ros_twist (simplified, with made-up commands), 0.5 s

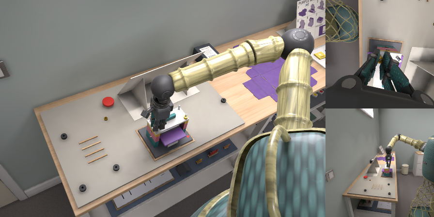R 571 -217 192, 0 0 -100, 94 -33 0, 12. Base. Camera 130 248 1097, 43 -46 -78, -65 -76 10

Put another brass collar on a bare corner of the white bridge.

twist: {linear: {x: -0.001, y: -0.001, z: -0.023}, angular: {x: 0.00, y: 0.00, z: 0.00}}
gripper: {position: 0.000}
cmd_vel: {linear: {x: 0.000, y: 0.000}, angular: {z: 0.000}}
